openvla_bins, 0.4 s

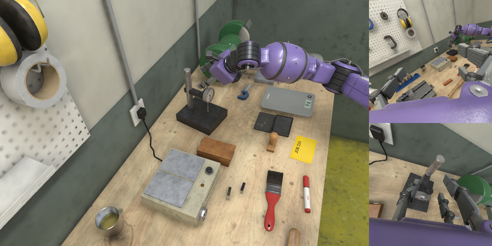R 83 -172 1016, -45 14 88, 49 -78 38, 57. L 261 286 214, -52 -50 69, 85 -35 39, 128. Camera 1712, -9 -72 -69

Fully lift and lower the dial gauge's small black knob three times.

128 128 128 128 128 128 25 128 128 128 128 128 128 255
